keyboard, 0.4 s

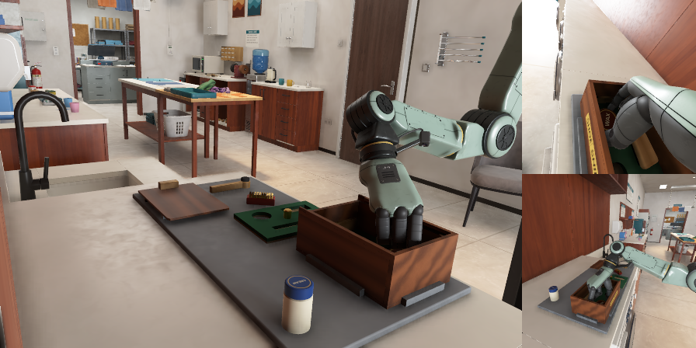R 261 321 643, 16 99 -2, -4 -2 -100, 31, tips 20 21 149, 19 90 150, 9 53 76, -14 51 68. Base. Camera 371, 1 28 96, 100 -4 0

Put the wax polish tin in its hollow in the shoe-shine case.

> r1 x13 thumb -1 -12 2 index -1 12 2 ring 0 0 -1
